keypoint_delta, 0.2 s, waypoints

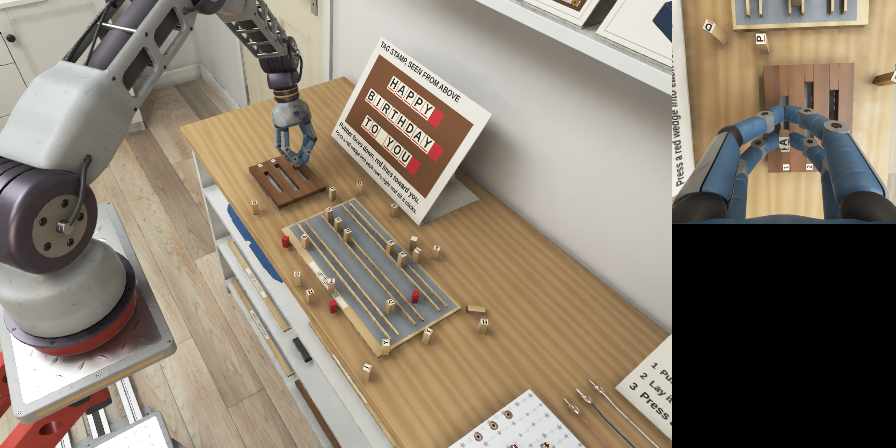R -83 764 984, 16 96 -25, -85 0 -53, 0, tips 18 -5 145, 18 6 145, -18 11 146, -18 -12 146. Base. Camera 834, 1 72 70, 100 -1 0

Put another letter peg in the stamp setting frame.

R500502499500500501500500501t500511495i500484491m500479491r500520491
